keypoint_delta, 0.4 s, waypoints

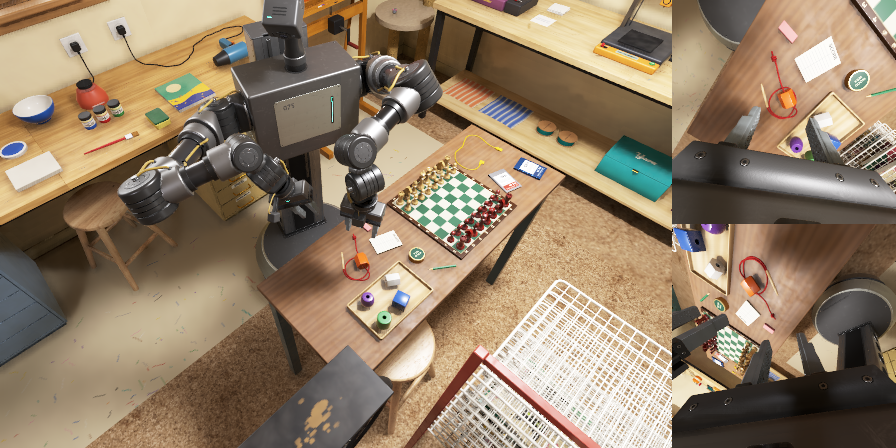R -89 882 725, 45 88 13, -89 44 11, 36. L 58 896 671, 0 100 7, 94 2 -34, 64. Base. Camera 1064, -1 79 61, 100 1 0

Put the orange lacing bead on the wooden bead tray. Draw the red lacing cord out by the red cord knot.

R564513576471523476465509453 L510542479503499523494500488 B500500500
